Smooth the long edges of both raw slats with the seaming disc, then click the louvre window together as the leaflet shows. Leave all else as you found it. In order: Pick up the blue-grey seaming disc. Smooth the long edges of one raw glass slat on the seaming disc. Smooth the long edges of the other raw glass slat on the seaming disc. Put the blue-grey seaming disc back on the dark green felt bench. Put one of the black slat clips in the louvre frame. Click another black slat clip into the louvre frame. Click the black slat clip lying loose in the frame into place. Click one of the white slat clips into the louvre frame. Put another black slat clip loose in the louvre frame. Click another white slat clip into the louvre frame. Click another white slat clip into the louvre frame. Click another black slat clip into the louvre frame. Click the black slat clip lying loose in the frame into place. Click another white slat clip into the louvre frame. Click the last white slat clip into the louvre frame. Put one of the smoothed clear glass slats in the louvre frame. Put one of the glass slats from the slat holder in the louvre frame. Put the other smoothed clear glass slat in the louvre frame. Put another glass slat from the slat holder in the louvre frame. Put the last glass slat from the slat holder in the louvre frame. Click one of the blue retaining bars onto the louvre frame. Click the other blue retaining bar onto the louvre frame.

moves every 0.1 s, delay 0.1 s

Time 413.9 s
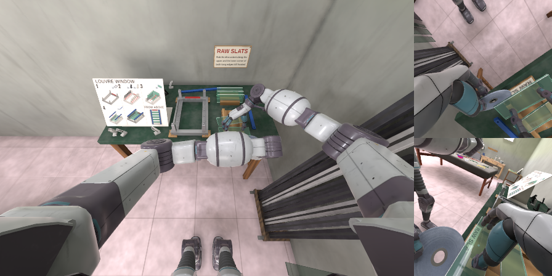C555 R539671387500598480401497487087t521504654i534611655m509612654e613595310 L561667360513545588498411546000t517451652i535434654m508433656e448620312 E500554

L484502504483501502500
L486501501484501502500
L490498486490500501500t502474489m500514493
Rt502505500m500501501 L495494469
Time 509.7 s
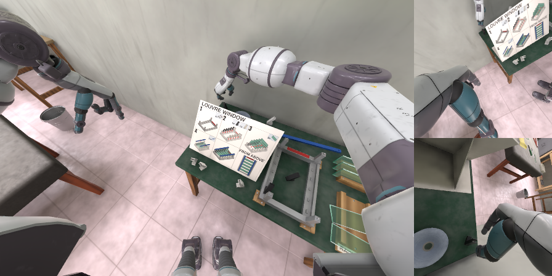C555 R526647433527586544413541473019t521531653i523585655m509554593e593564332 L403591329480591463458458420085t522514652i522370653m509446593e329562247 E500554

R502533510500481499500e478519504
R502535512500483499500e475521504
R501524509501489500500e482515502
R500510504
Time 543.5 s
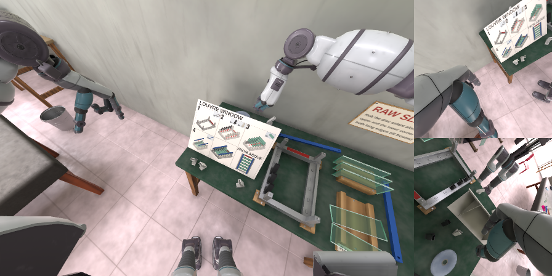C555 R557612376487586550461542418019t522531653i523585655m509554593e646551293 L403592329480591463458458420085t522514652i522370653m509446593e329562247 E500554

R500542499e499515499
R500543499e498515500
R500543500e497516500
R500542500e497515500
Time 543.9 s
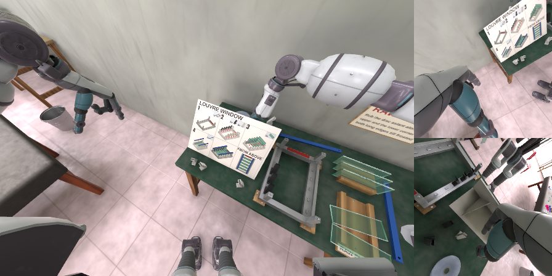C555 R557630375487586550461541418019t522531653i523585655m509554593e646557293 L403591328480591463458458420085t522514652i522370653m509446593e329562247 E500554

R500543499e496516501
R500543499e496517501
R500542500e495516501
R500543500e494516501
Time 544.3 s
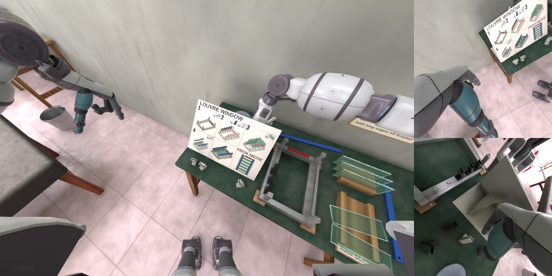C555 R557649375487586550461542418019t522531653i523585655m509554593e643565294 L403591328480591463458458420085t522514652i522370653m509446593e329562247 E500554

R500540499e494516502
R500526499
hold
R500498501
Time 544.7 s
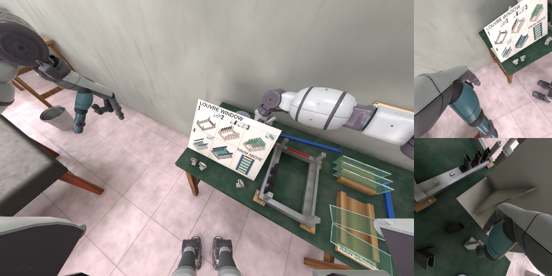C555 R557663375486586550461541418019t522531653i523585655m509554593e642570294 L403591328480591463458458420085t522514652i522370653m509446593e329562247 E500554

hold
hold
hold
hold
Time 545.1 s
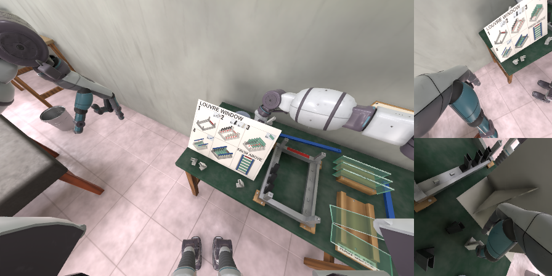C555 R557663375487586550461542418019t522531653i523585655m509554593e642570294 L403591328480591463458458420085t522514652i522370653m509446593e329562247 E500554

hold
R500499500
hold
hold
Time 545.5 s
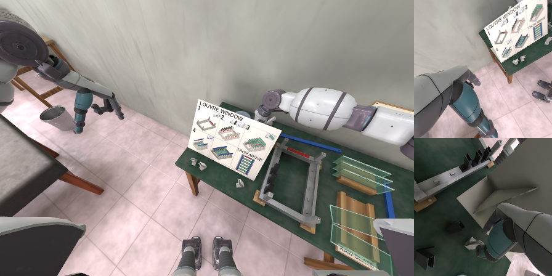C555 R557662375487586550461542418019t522531653i523585655m509554593e642570294 L403591328480591463458458420085t522514652i522370653m509446593e329562247 E500554

hold
R501489496
R502480492
R502491498
R499512505500500501500
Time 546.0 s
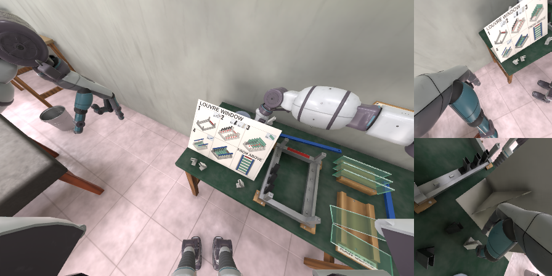C555 R558658374487585550461542418019t522531653i523585655m509554593e644568292 L403591328480591463458458420085t522514652i522370653m509446593e329562247 E500554

R498517506
R499507504
hold
hold
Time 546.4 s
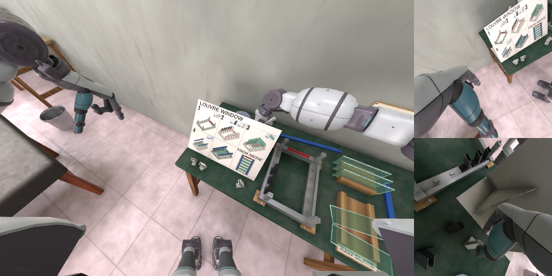C555 R557662375486585550461542418019t522531653i523585655m509554593e642570293 L403591328480591463458458420085t522514652i522370653m509446593e329562246 E500554

hold
hold
hold
hold
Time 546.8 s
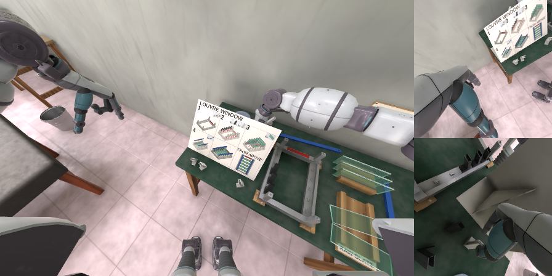C555 R557662375486585550461542418019t522531653i523585655m509554593e642570294 L403591328480591463458458420085t522514652i522370653m509446593e329562247 E500554

hold
hold
R498510505500503499500
R496520510501506499500
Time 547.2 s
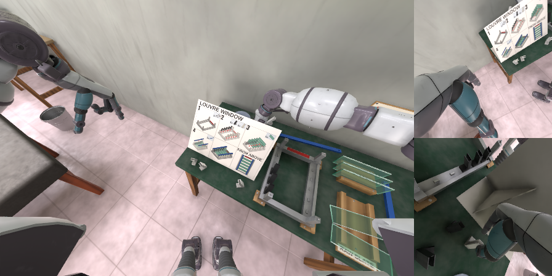C555 R558662375486585550461542418019t522531653i523585655m509554593e642570294 L403591328480591463458458420085t522514652i522370653m509446593e329562247 E500554

R495525513e488509511
R497521513500502500500
R498511509
R499506502
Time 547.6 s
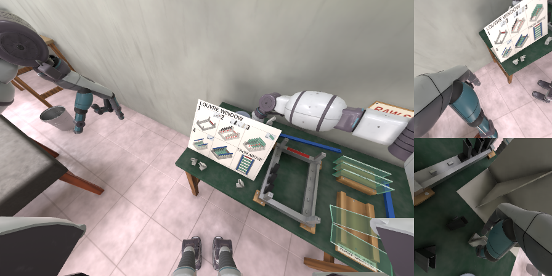C555 R556671381489585551456542420019t522531653i523585655m509554593e637574298 L403591329480591463458458420085t522514652i522370653m509446593e330562247 E500554

hold
R501499499
hold
hold
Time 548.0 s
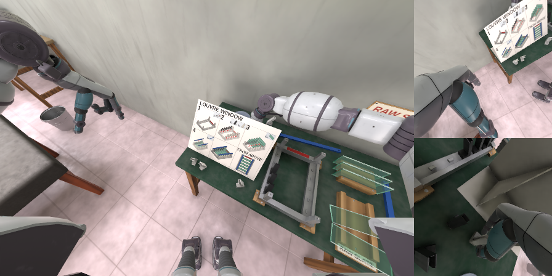C555 R556671381489585551456542420019t522531653i523585655m509554593e637574298 L403591329480591463458458420085t522514652i522370653m509446593e329562247 E500554

Rt500502500i501496500
Rt500504500i501495500
Ri501495500
Rt500504500i500495500
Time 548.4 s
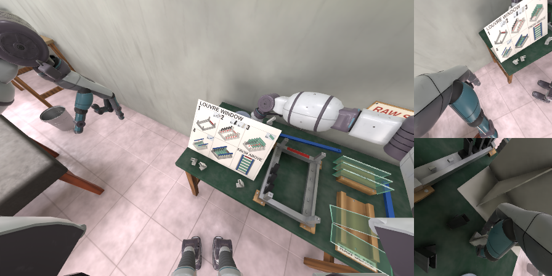C555 R556671381489585551456542420014t522533653i523581655m509554593e637574298 L403591329480591463458458420085t522514652i522370653m509446593e329562247 E500554

Rt500503500i500495500
Rt499503500i500495500
Rt500503500i501495500
Rt500504500i501495500
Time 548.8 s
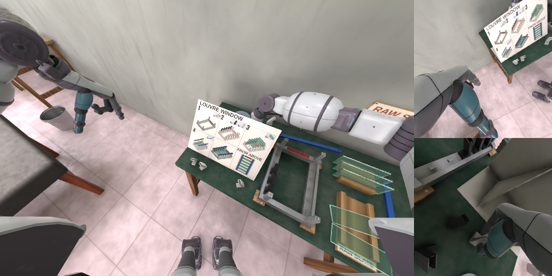C555 R556671381489585551456542420008t522537653i524576655m509554593e637574298 L403591329480591463458458420085t522514652i522370653m509446593e329562247 E500554

Ri501495500
Rt500504500i501495500
Rt500499500i500499500
Rt501507498i501492497m500500498
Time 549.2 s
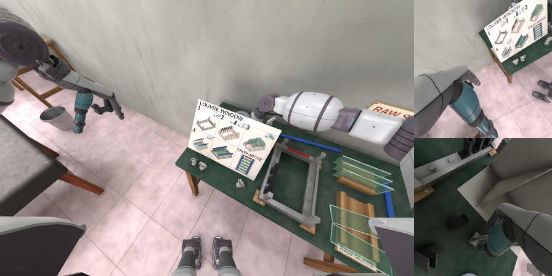C555 R556671381489585551456542420002t522540653i525571655m509554593e637574298 L403591329480591463458458420085t522514652i522370653m509446593e329562247 E500554

Rt501515495i502485494m500499496
Rt502521493i503480492
Rm500500496
Rm500500496
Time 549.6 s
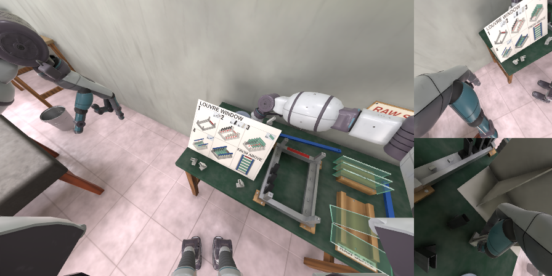C555 R556671381489585551456542420000t521542652i525569654m509554590e637574298 L403591329480591463458458420085t522514652i522370653m509446593e329562247 E500554

Rm500500496
Rm500500496
hold
Rm500500496
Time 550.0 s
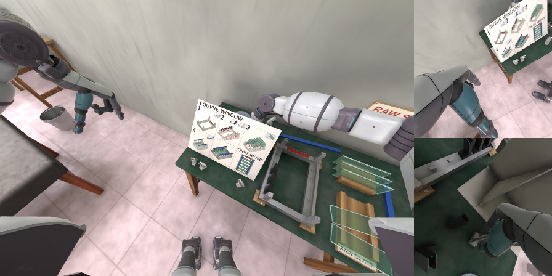C555 R556671381489585551456542420000t521542652i525569655m509554584e637574298 L403591329480591463458458420085t522514652i522370653m509446593e329562247 E500554

hold
Rm500500497
Rm500501498
hold
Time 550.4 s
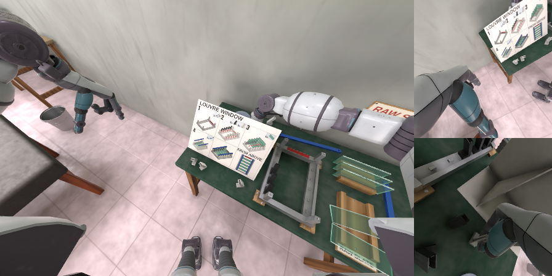C555 R556671381489585551456542420000t521542652i525569655m509555579e637574298 L403591329480591463458458420085t522514652i522370653m509446593e329562247 E500554

Rm500502498
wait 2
R500495500
R500487500
R500475501
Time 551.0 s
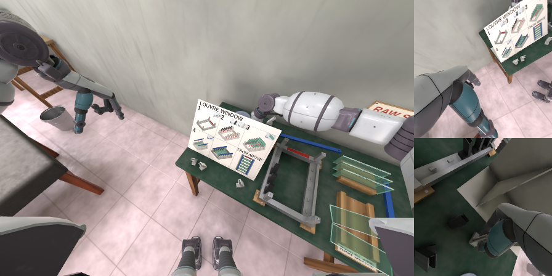C555 R556669381490585551456542421000t521542652i525569655m509556578e638573297 L403591329480591463458458420085t522514652i522370653m509446593e329562247 E500554

R500465500
R499455500e508480498
R499448499e509477498
R500444500e508476498
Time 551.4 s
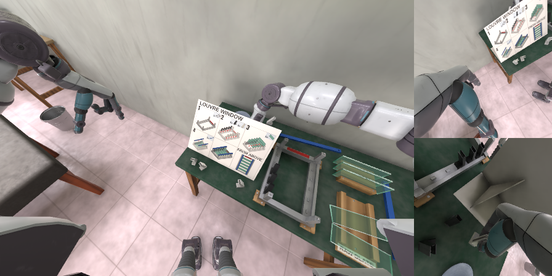C555 R556655381489585552456543421000t521542652i525569655m509556578e640568297 L403591329480591463458458420085t522514652i522370653m509446593e329562247 E500554

R500444500e507478498
R500443501e505478499
R500445500e504480500
R499444500e503480501
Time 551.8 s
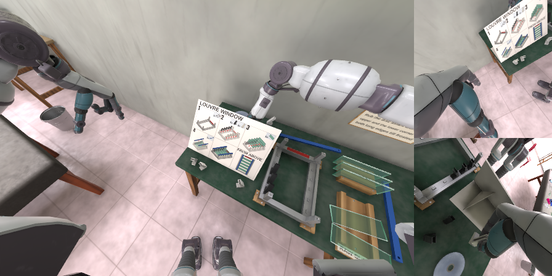C555 R556629381489585552456543421000t521542652i525569655m509556578e644557296 L403591329480591463458458420085t522514652i522370653m509446593e329562247 E500554

R499444501t504519494e502480501
R499443501e501479502
R500443500e501479502
R500445500e500480503
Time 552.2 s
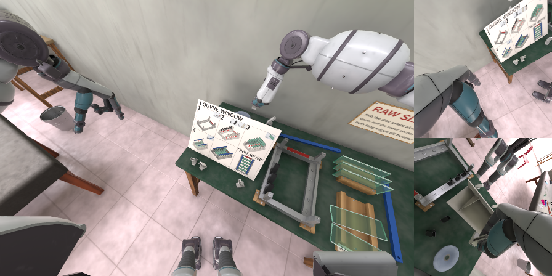C555 R556606380489585551456542421000t521542652i525569655m509556578e645548296 L403591329480591463458458420085t522514652i522370653m509446593e329562247 E500554

R500448501e499481503
R500465501
hold
R500501500
